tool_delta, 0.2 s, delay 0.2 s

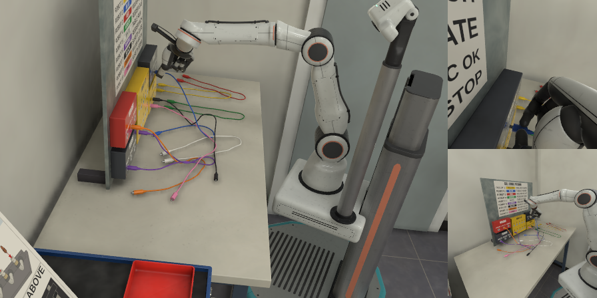R -163 755 1632, -42 90 6, 13 0 99, 0, tips 24 52 154, 26 79 157, 9 64 89, -14 61 80, -32 59 73. Base. Camera 918, 6 55 84, 99 -11 0

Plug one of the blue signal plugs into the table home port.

R506498501500500500501t504523487i505478486m500500500r499500499l501500500 B500500500
